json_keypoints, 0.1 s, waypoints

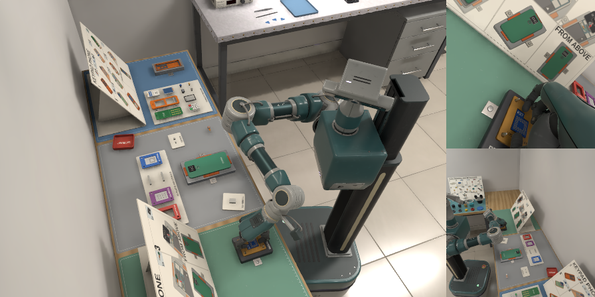R 351 271 18, 0 1 -100, 96 29 0, 23, tips 16 20 107, 17 71 107, 6 45 64, -10 43 57, -22 41 52. Base. Camera 463 798 1094, -2 -65 -76, -100 3 1
{"arm": {"points": [351.4, 270.4, 137.7, 330.6, 265.2, 17.7, 371.7, 277.5, 17.7], "thumb": [16.1, 19.9, 106.5], "index": [17.1, 70.7, 107.2], "middle": [6.3, 44.8, 63.9], "ring": [-10.5, 42.5, 57.1], "little": [-21.9, 41.4, 52.0]}, "base": [0.0, 0.0, 0.000]}

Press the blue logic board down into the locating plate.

{"arm": {"points": [351.7, 270.8, 136.5, 330.3, 265.5, 16.5, 372.8, 278.8, 16.6], "thumb": [15.3, 19.9, 106.2], "index": [16.2, 73.2, 107.5], "middle": [6.3, 44.9, 63.9], "ring": [-10.6, 42.8, 57.0], "little": [-21.2, 40.5, 52.5]}, "base": [-0.3, 0.4, 0.000]}
